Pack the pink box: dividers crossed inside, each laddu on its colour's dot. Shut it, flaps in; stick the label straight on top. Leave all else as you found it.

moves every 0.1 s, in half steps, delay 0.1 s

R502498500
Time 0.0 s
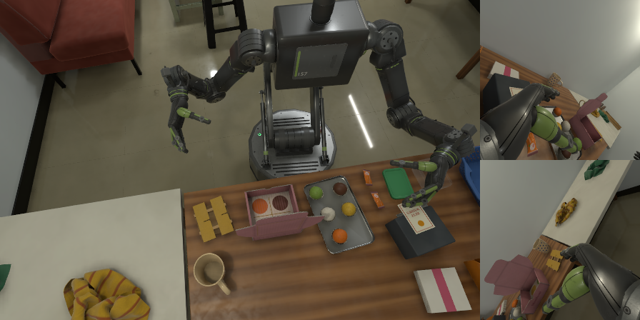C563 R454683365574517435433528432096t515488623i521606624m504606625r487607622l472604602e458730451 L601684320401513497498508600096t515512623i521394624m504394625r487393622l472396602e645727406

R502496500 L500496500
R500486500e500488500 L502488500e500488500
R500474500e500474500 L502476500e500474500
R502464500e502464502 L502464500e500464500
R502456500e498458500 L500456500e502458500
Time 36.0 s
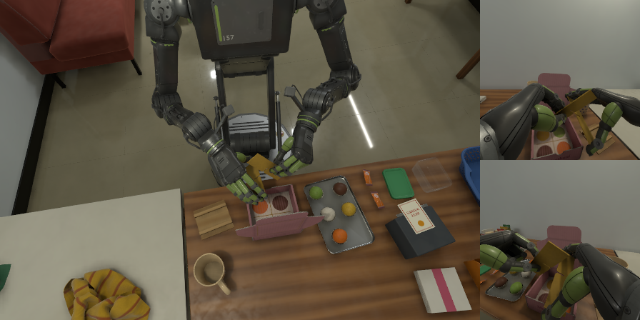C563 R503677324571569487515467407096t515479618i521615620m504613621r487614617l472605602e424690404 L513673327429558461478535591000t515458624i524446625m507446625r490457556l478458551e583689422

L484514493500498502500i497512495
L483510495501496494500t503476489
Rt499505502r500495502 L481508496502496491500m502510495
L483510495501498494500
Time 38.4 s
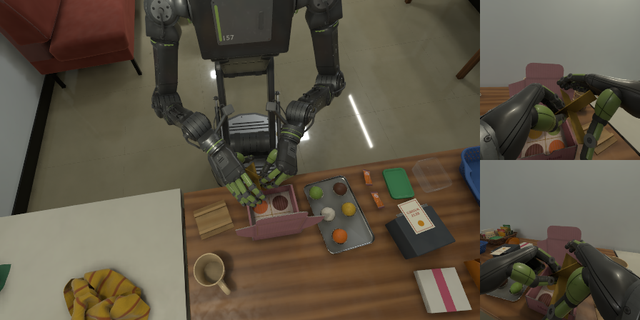C563 R502675324571569487515467407096t515468611i521625611m504625612r487626609l471621589e423690404 L504681323434563459478535591000t514458624i524447625m504447625r490457556l478458551e570693421

R455448511496500501500
R443444512495500503500 L502500502
R450460506486500513500 L514512499502500500500
R462484496478502521500 L525522495503500495500
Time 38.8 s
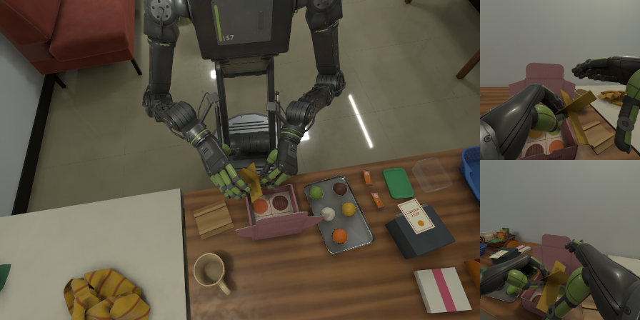C563 R492666326569570484516464408096t515468611i521625611m504625612r487626608l471621588e417688403 L504681323434563459478535591000t514458624i524447625m504447625r490457556l478458551e571693421

R467498490475502526500 L528512486507500484500e529484471
R467500490473502526500 L525492481513498473500e523476442
R463504489473502526500 L516486480516498468500
R459508490473502526500 L511490485517498466500t501477489i497513494m501513492
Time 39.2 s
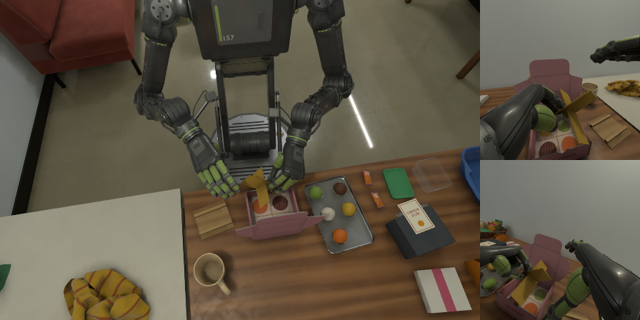C563 R483666322553578467523449417096t515468611i521625611m504625612r487626608l471621588e408685404 L510683319446576465482531594000t514458624i524447625m504447625r490457556l478458551e576689412

R457512491473502526500 L508498488517496466500
R455514491472502524500 L508502490515496466500
R453520491472502524500 L506508491513496467500
R449524492473502526500 L506512489513494467500
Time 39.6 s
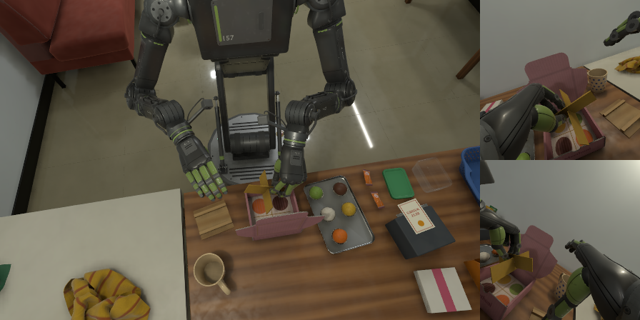C563 R473670319538577449533438429096t515468611i521625611m504625612r487626608l471621588e400683410 L513685317468591474487523596000t513459624i525448625m501448624r490457556l478458551e573684400

R446528495473502526500 L504516489513494467500
R440532496472502524500 L502518489513494467500
R436536497472504524500 L502522489516492468500
R434538499474504524500 L502524489516492468500
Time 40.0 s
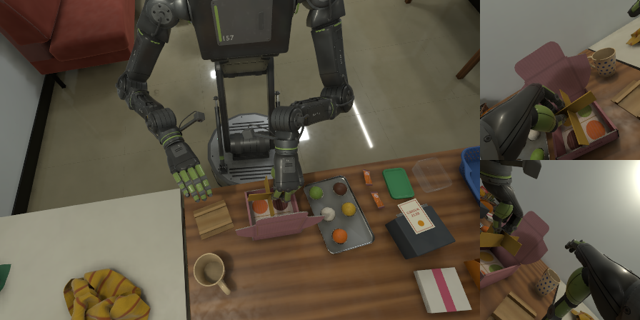C563 R461676317525572435542432441096t515468611i521625611m504625612r487626608l471621588e394681417 L514689315489598482487516598000t513459624i525448625m501448624r490457556l478458551e569681393

R443536502477502519500 L500526490514494468500
R456528503482500514500 L499526488512494469500
R476516503491500508500 L503516493506496480500t502475489i495513494m504513493
L504504499503498493500
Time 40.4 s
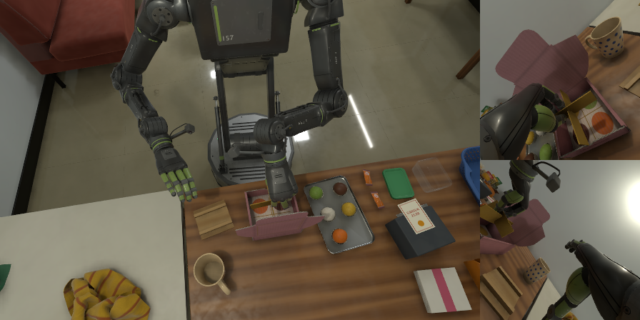C563 R449683316516564424550429451096t515468611i521625611m504625612r487626608l471621588e389679426 L515695312513599493485509598000t513459624i525448625m501448624r490457556l478458551e562677386

hold
hold
L500498502
hold
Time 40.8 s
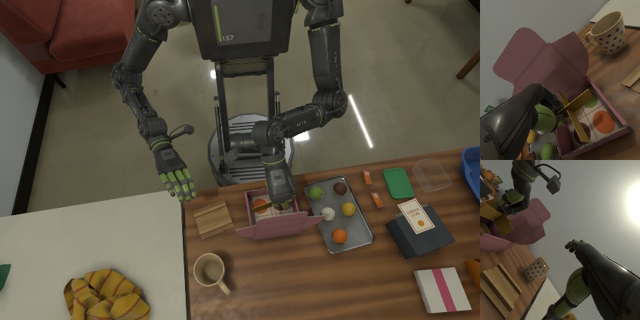C563 R449683316515564424551429451096t515468611i521625611m504625612r487626608l471621588e388679427 L515695312514599494484509598000t513459624i521447625m501448624r490457556l478458551e561676385

hold
R504496501 L500498502t501476489i499515493m504513492
R504496501
hold
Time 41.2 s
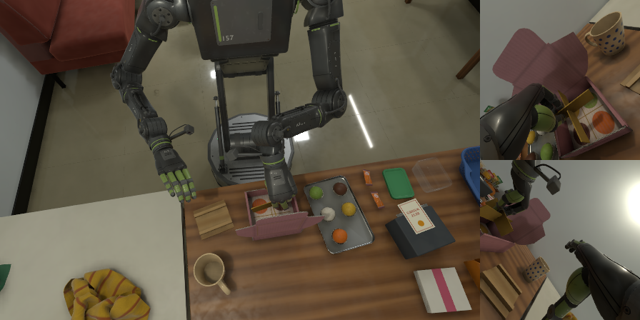C563 R449683316516564424550429451096t515468611i521625611m504625612r487626608l471621588e388679427 L515695312514599493484509598000t513459624i521447625m502448624r490457556l478458551e561676385

hold
Rt505503503i501501500
Rt533525509i502506497m500505500r500501500
Rt558556502i504511492m500514498r499503499l498500499
Rt559584482i504514489m500519495r497512495l494501498
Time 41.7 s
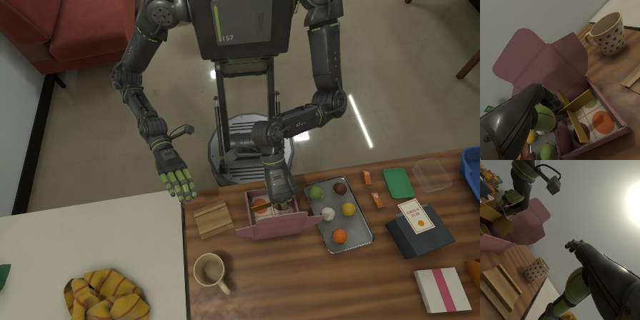C563 R449683316516564424550429451096t536481618i522629609m504629612r487627608l471621588e388679427 L515695312514599493484509598000t513459624i521447625m502448624r490457556l478458551e561676385

Rt526596462i504510492m501520491r496513493l491503496
Rt487584459i502506494r497513491l492503496
Rt476550474i501503497r498507494l495502497
Rt484518491i500501499m500500501r499503497
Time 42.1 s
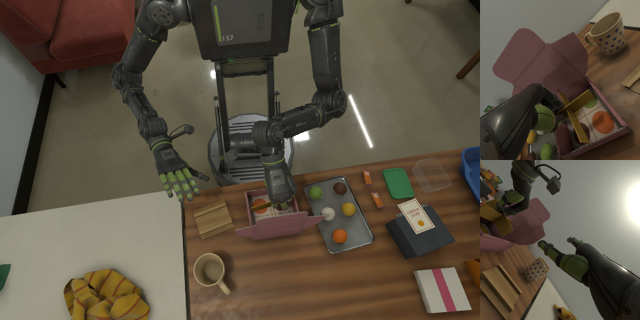C563 R449683316515564424550429451040t575592576i527642599m505652603r483642600l462622587e388679427 L515695312514599493484509598000t513459624i521447625m502448624r490457556l478458551e561676385

Rt492498508i501493507m500479515r500491508l499499501
Rt490489516i502483515m500422520r503449523l502477515
Rt481483518i503478517m501394481r506405501l511435512
Rt473485512i501476515m501418445r507409453l516419478 Lt500476488
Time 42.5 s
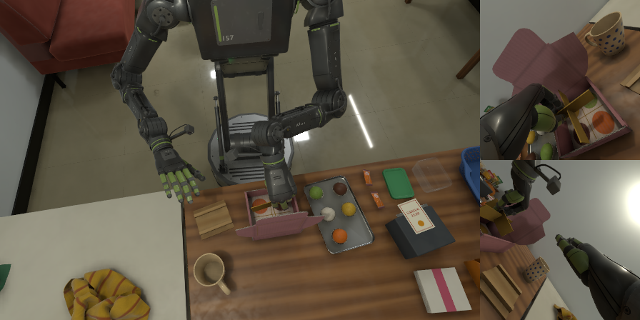C563 R449683316516564424550429451017t560596582i528635605m505622622r483627611l461616593e388679427 L515695312514599493484509598000t513459624i521447625m502448624r490457556l478458551e561676385

Rm501466448r505448443l512444455
Rt490495501i500490505l508482457
Rt497497500m500500493r500500491
Rt500497502m500501494r500501494l501501493
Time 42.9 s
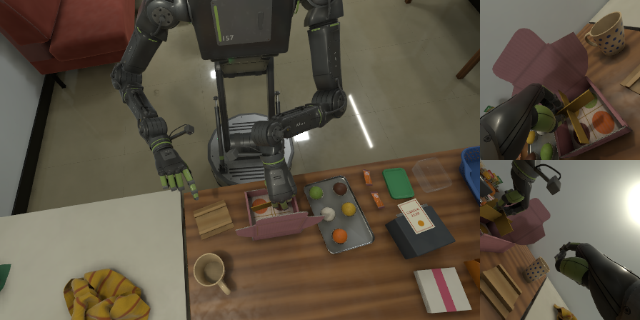C563 R449683316515564424550429451000t533581594i529611621m505539569r490536564l478537558e388679427 L515695312514599493484509598000t512459623i521447625m502448624r490457556l478458551e561676385

L504502497499504506500
Rt500498500 L510506488501512516500
Rt500499499 L513518485502514520500
R502498502t499499499 L510536490501510514500
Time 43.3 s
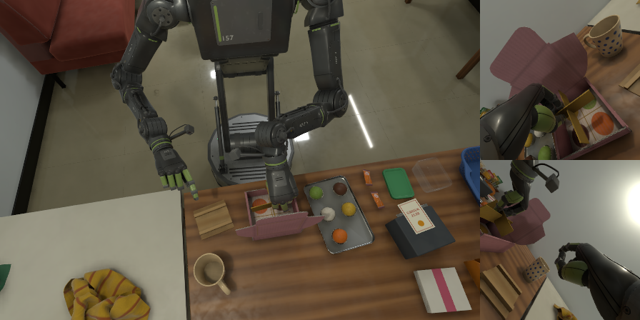C563 R449683316516564424550429451000t533579595i529610621m505540564r490537559l478537555e388679427 L515696311508599493488508599000t512459623i521447625m502448624r490457556l478458551e563677386

L505550497500506508500e516512517
L502554500
L500548502
L500534502500500500500
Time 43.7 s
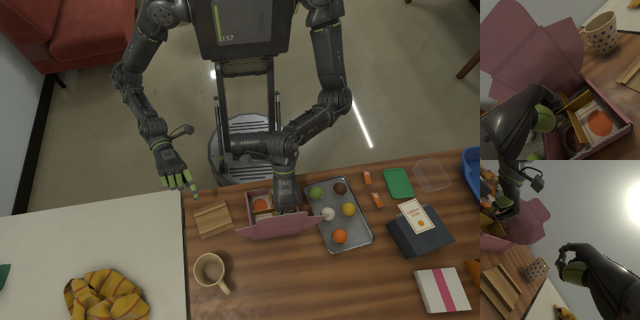C563 R449683316515564424550429451000t533578594i529610621m505540564r490537559l478537555e388679427 L516706309501600494493506600000t512459623i521447625m502448624r490457556l478458551e567679390

L502522502t499476489m503512493
L502516502
L501518504
L501520504
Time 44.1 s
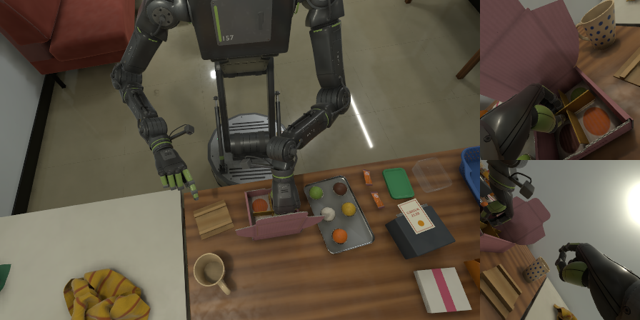C563 R449683316515564424550429451000t533578594i529610621m505540564r490537559l478537555e388679427 L516712309500600494493506600000t512459623i521447625m503447624r490457556l478458551e566681392

L501518504
hold
L503510504
L503504504
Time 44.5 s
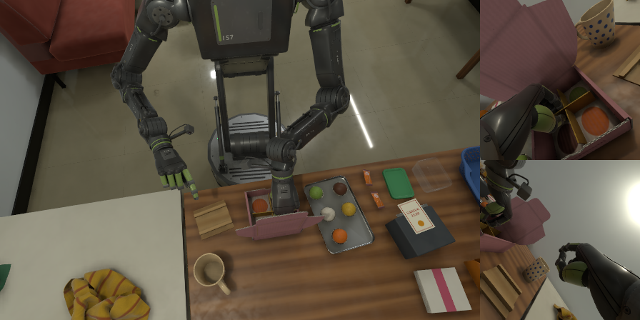C563 R449683316516564424550429451000t533578594i529610621m505540564r490537559l478537555e388679427 L516712309500600493493507599000t512458623i521448625m503447624r490457556l478458551e566681392

L503502504t500488495i500507497m502507496
L503502504t499500500i500501500m500501500
Lt500502500i500498500m499498500
Lt499504500i500496500m499496500
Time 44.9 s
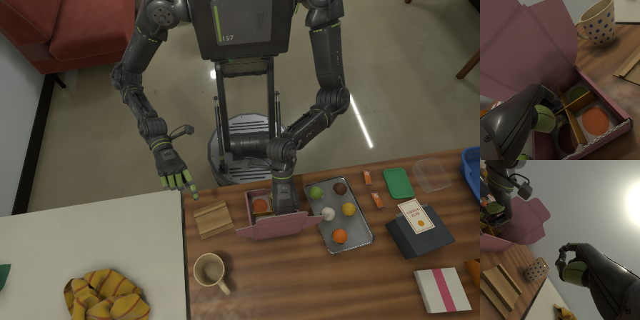C563 R449683316516564424550429451000t533578594i529610621m505540564r490537559l478537555e388679427 L516712309501600494493506600000t512460624i522447625m504447624r490457556l478458551e566681392

Lt501507500i500493500m500493500r500501502l500501501
Lt502508500i501492500m502492500r500503504l501503503
Lt503505501i501495501m502495501r500501505l500501504
Lm502498501r500501503l500501503
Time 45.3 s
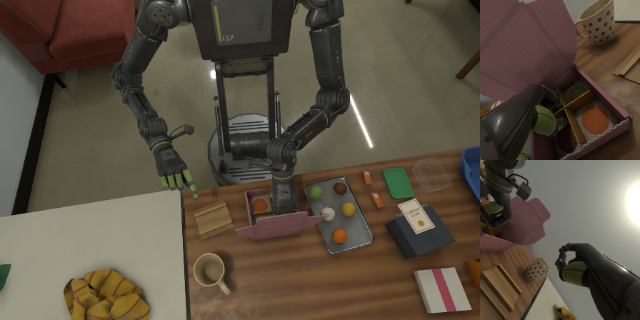C563 R449683316516564424550429451000t533578594i529610621m505540564r490537559l478537555e388679427 L516713309501600494493506600014t513467624i522439625m504439624r490459559l478460553e566681392

Lr500500502l500501505
Li501500500m501500500r500500502
L502484502m501500500r500500502l501500504
L502462502r500500502l501500502
